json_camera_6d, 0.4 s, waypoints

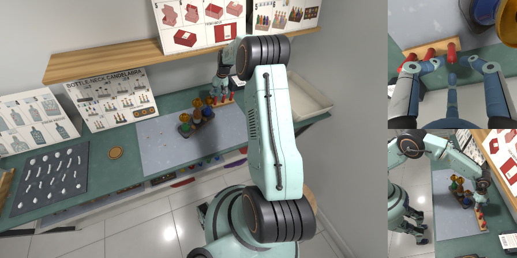R 144 -223 886, -4 46 89, -91 -39 16, 31, tips 0 -24 147, 21 11 146, -21 12 146. Base. Head -20 57. Camera 746, 0 -54 -84
{"arm": {"position": [0.144, -0.223, 0.886], "rotation": [-0.420, 0.799, -0.431, -0.907, -0.390, 0.161], "gripper": 0.031, "thumb": [0.000, -0.024, 0.147], "index": [0.021, 0.011, 0.146], "middle": [-0.021, 0.012, 0.146]}, "base": [0.000, 0.000, 0.000], "head": [-0.353, 0.997]}

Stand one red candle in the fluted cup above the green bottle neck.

{"arm": {"position": [0.145, -0.207, 0.906], "rotation": [-0.423, 0.798, -0.429, -0.905, -0.392, 0.163], "gripper": 0.032, "thumb": [0.000, -0.024, 0.147], "index": [0.021, 0.012, 0.146], "middle": [-0.021, 0.012, 0.146]}, "base": [0.000, 0.000, 0.000], "head": [-0.353, 0.996]}
